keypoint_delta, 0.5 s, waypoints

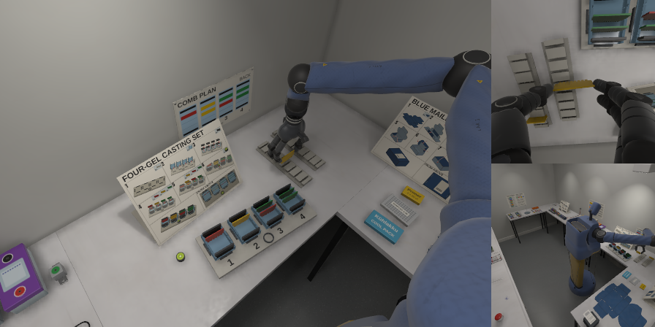R 211 863 787, 3 100 2, -87 4 -49, 75, tips 0 -46 177, 15 44 179, -15 57 178. Base. Camera 1001, 4 77 64, 100 -5 0

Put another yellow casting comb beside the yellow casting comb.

R392500335494500487516501509t500510498i500486498m500500500 B500500500
